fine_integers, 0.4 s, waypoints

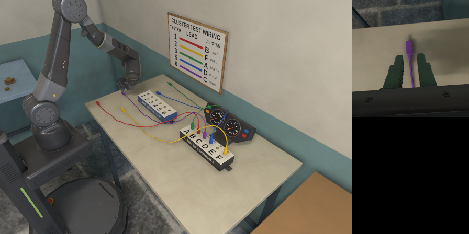R 509 36 54, 11 61 -78, 98 -17 0, 20. Base. Camera -137 -973 761, 57 54 -62, 68 -74 -2
50943,3551,5364,-20110,-16857,-6977,2033,0,0,0

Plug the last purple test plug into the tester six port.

51316,6708,1690,-20022,-16931,-6935,2033,-6,-10,0
